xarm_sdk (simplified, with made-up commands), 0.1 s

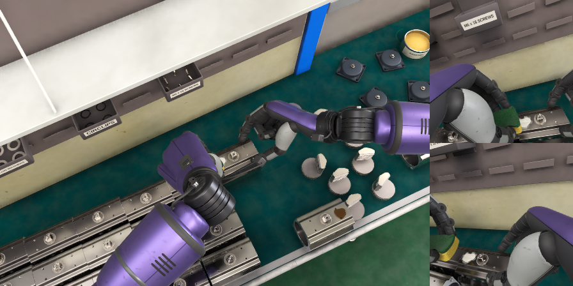R 852 -133 122, 3 71 -71, 100 -7 -2, 33, tips 26 40 218, 27 123 219, 11 76 130, -17 70 116, -37 68 104. L 847 18 191, 8 -28 -96, -98 -19 -3, 44, tips 26 -43 219, 42 -113 220, 11 -114 220, -17 -71 113, -37 -69 102. Camera 420 196 1322, 38 -18 -91, -49 -87 -3
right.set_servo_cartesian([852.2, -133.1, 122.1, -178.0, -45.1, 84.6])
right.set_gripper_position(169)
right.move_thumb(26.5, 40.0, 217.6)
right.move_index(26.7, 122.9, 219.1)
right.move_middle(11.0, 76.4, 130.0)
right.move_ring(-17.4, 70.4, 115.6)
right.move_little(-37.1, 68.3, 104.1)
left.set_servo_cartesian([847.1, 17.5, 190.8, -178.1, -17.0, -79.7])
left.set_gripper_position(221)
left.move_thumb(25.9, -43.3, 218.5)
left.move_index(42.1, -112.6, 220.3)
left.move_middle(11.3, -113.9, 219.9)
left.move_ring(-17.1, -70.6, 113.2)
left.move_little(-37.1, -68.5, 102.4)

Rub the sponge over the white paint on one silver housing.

right.set_servo_cartesian([851.8, -132.4, 117.2, -178.0, -45.1, 84.6])
right.set_gripper_position(167)
right.move_thumb(26.5, 40.1, 217.6)
right.move_index(26.4, 123.1, 219.0)
right.move_middle(10.8, 76.7, 129.9)
right.move_ring(-17.4, 70.6, 115.7)
right.move_little(-36.6, 68.3, 104.1)
left.set_servo_cartesian([846.4, 17.1, 190.2, -178.1, -17.0, -79.7])
left.set_gripper_position(146)
left.move_thumb(26.0, -49.6, 217.4)
left.move_index(40.8, -109.5, 219.5)
left.move_middle(11.2, -110.6, 218.9)
left.move_ring(-17.1, -70.6, 113.4)
left.move_little(-36.5, -68.6, 102.4)
